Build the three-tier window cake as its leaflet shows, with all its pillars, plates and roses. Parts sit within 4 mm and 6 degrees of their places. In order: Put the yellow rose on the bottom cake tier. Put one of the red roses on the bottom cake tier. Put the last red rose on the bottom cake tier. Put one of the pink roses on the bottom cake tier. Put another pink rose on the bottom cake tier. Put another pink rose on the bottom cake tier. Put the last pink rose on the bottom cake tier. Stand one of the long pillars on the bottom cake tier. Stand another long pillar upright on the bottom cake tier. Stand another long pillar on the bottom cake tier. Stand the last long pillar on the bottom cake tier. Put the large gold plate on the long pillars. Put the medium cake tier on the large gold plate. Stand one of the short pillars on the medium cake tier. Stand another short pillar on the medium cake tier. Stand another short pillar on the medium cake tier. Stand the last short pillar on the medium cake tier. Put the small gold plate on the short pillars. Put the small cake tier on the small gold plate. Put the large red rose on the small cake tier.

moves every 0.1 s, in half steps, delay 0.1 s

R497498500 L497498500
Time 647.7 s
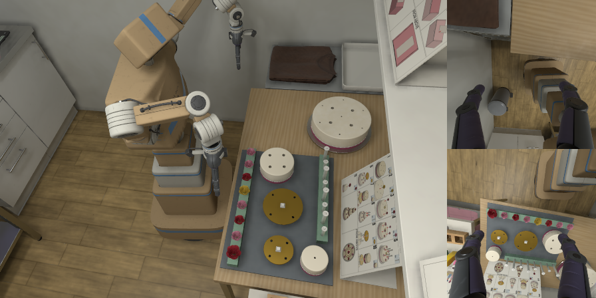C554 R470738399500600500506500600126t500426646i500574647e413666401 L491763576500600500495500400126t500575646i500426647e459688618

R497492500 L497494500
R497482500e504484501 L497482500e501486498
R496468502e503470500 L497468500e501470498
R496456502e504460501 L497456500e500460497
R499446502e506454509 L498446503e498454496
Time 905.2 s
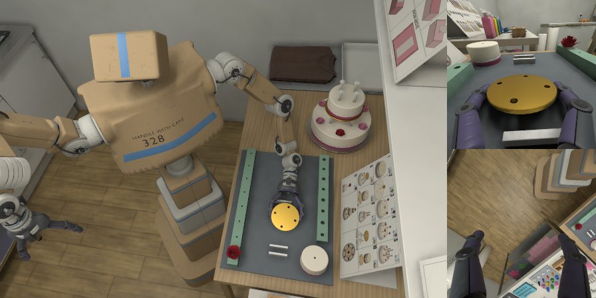C554 R361707333500600500588500548126t500426646i500574647e333636382 L529822395479525406402500522107t500563647i500439648e529753486

L498486499
L498478496
L499472494
L496470495
L497474498
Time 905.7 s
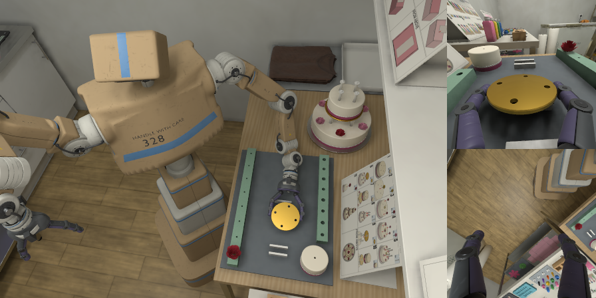C554 R361707333500600500588500548126t500426646i500574647e333636382 L528816394479525406402500522107t500563647i500439648e533749488

L498482499
L498490499
L498494499
hold
hold
hold
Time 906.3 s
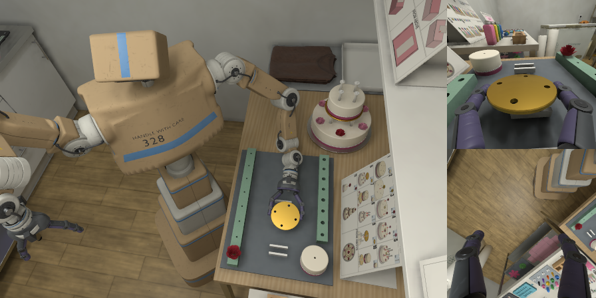C554 R361707333500600500588500548126t500426646i500574647e333636382 L528815393479525406402500522107t500563647i500439648e535748488

L493490500501498498500
L484482498502494494500
L475472494501490486500
L470464490498486479500
L477458488496486472500e508490506
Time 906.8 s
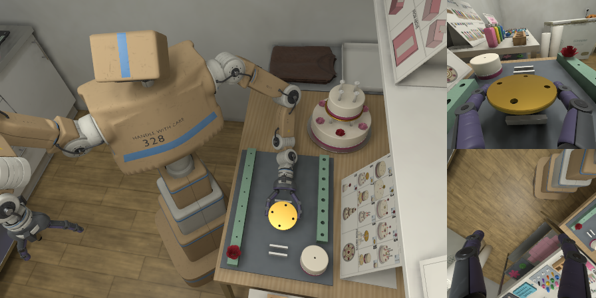C554 R361707333500600500588500548126t500426646i500574647e333636382 L524810391488527404402509515107t500563647i500439648e537745491

L481456488495486466500
L490456487494486465500
L496458489494488465500
L502458491494488465500
L505458494495488464500
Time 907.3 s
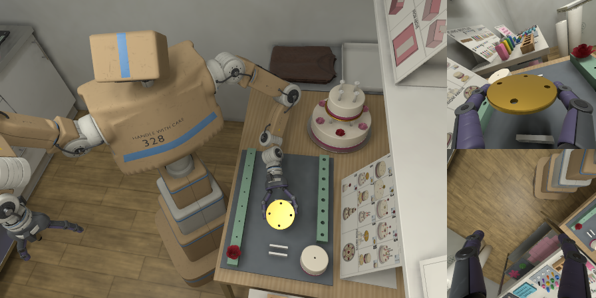C554 R361707333500600500588500548126t500426646i500574647e333636382 L522799388508523403409541502107t500563647i500439648e536746492

L508460496496488465500
L511460498498488463500
L514462501498488463500
L516462502499486464500
L519462504501486466500
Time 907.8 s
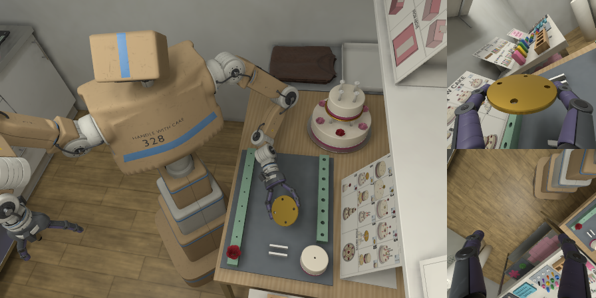C554 R361707333500600500588500548126t500426646i500574647e333636382 L527789387526516405428569492107t500563647i500439648e534748492

L521464508501486466500e494508491
L524464511502484464500
L526464512504484465500
L528464516505484466500e484512508
L530468517505484466500e475516516
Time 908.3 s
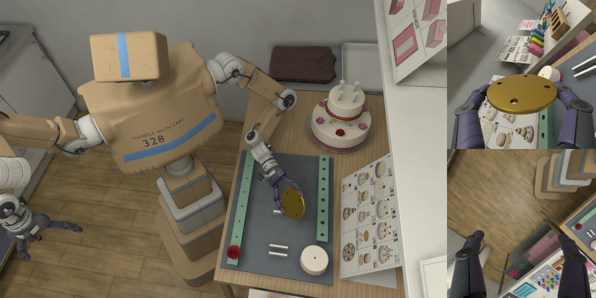C554 R361707332500600500588500548126t500426646i500574647e333636382 L535779391545508411458590487107t500563647i500439648e532750492

L532468521507482468500e473518520
L532468524507482468500e472518521
L532470527510482467500e472516521
L536470529511480468500e472514521
L536470532512480471500e469514522
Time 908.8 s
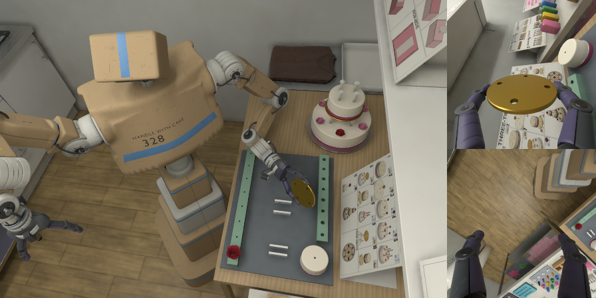C554 R361707333500600500588500548126t500426646i500574647e333636382 L543771397559501419486599491107t500563647i500439648e525754498

L538472536513478470500e469514522
L537474538514478471500e469514522
L537474540515478474500e466512522
L538474543516478475500e466510522
L536476545516478475500e466510522
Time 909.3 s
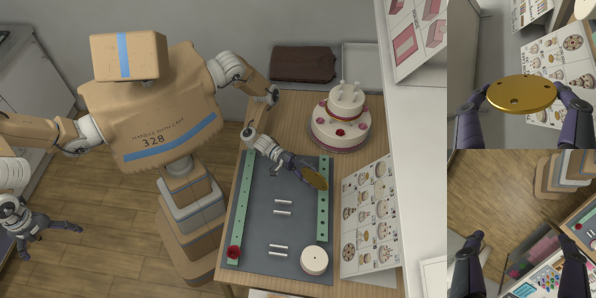C554 R361707333500600500588500548126t500426646i500574647e333636382 L554764407573495432512599505107t500563647i500439648e516757504

L537476548518476476500e463510520
L539476552520476477500e463510520
L536478555521476478500e468506519
L537480558521476478500e470506517
L535480556520476480500e472504514
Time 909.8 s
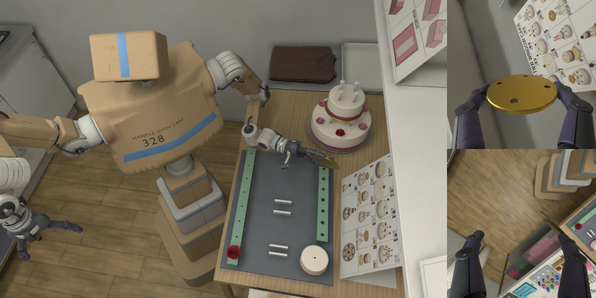C554 R361707333500600500588500548126t500426646i500574647e333636382 L565759421584489448529591529107t500563647i500439648e508759510

L535480559522476481500e473504512
L535480564525474484500e475502514
L533482565524474485500e470502513
L532480567524474485500e472500511
L531482568525474486500e482498511
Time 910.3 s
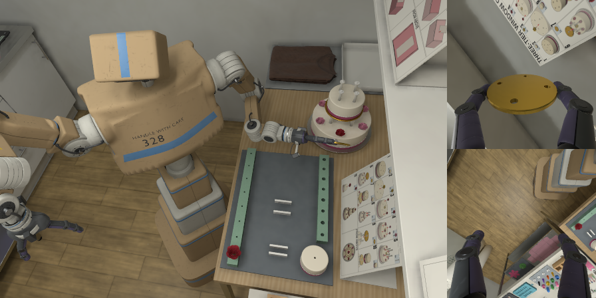C554 R361707333500600500588500548126t500426646i500574647e333636382 L575754439593486465533577555107t500563647i500439648e501758515

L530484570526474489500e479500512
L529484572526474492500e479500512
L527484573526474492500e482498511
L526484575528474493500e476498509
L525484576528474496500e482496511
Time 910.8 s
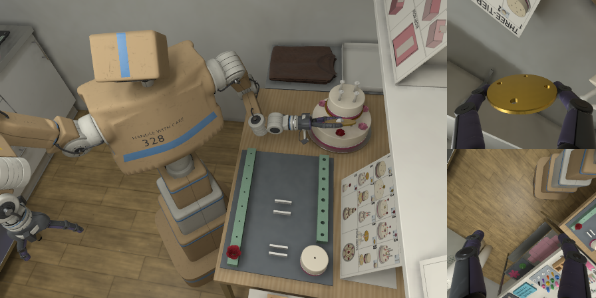C554 R361707333500600500588500548126t500426646i500574647e333636382 L583750458597484484522557579107t500563647i500439648e495757519

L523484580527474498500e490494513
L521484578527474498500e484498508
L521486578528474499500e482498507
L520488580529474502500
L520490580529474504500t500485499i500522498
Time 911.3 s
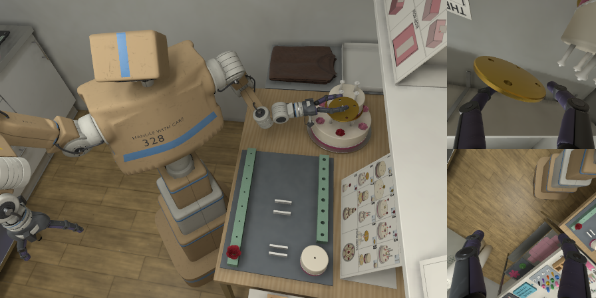C554 R361707333500600500588500548126t500426646i500574647e334636382 L589747480599485504501533595065t500545648i500463649e492755523

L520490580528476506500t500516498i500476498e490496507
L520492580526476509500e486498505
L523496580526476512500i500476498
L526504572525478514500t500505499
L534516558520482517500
